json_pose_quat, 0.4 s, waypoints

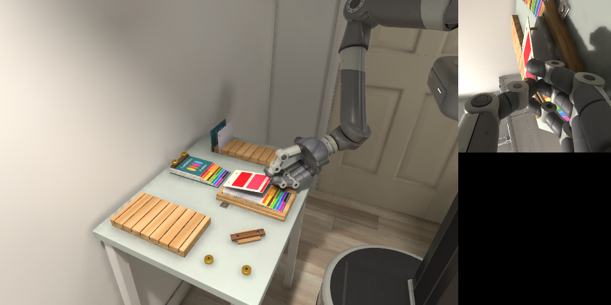R 518 155 72, 71 61 -34, -32 -15 -94, 0, tips 0 -7 174, 30 -2 173, 0 11 178, -30 -2 173. Base. Camera 369 869 599, 32 -79 -53, -93 -37 -1
{"arm": {"position": [0.518, 0.155, 0.072], "rotation": [0.533, -0.727, 0.377, -0.214], "gripper": 0.000, "thumb": [0.000, -0.007, 0.174], "index": [0.030, -0.002, 0.173], "middle": [0.000, 0.011, 0.178], "ring": [-0.030, -0.002, 0.173]}, "base": [0.000, 0.000, 0.000]}

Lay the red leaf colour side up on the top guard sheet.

{"arm": {"position": [0.518, 0.156, 0.068], "rotation": [0.521, -0.733, 0.390, -0.197], "thumb": [0.000, 0.006, 0.168], "index": [0.030, -0.001, 0.173], "middle": [0.000, -0.008, 0.169], "ring": [-0.030, -0.001, 0.173]}}
